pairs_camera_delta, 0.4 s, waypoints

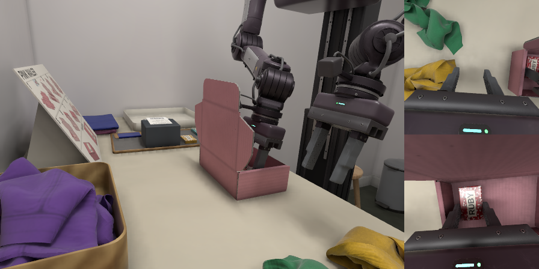R 112 85 622, -26 95 17, -38 -27 89, 44. L 202 57 431, -35 93 12, -38 -26 89, 50. Base. Camera 290, 4 -96 -27

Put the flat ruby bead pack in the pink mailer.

R: position x=-1 y=+23 z=+6 rotation rx=+0.0 ry=+0.4 rz=+0.2 grip=+15 | L: position x=+0 y=+0 z=+0 rotation rx=-0.1 ry=-0.3 rz=+0.2 | base forward=+0 left=+0 turn_left=+0.0
